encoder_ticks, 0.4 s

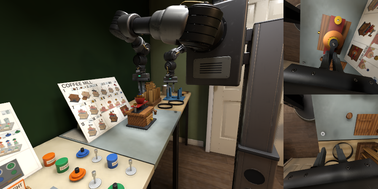R joints 109 46 -125 128 -65 -2 -123, 412 -311 1031, 0 0 -100, 93 37 0, 32. L joints 106 -4 -111 89 -68 17 105, 496 -17 1074, -1 0 -100, 98 20 -1, 12. Torso joints 853. Base. Camera -33 698 1227, 58 -79 -19, -81 -59 -4
3289,2567,629,3508,1303,2024,646,32,3256,2000,782,3060,1280,2242,3242,12,853,0,0,2048

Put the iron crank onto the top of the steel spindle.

3289,2567,628,3508,1303,2024,645,32,3253,1999,781,3060,1281,2239,3243,7,853,0,0,2048
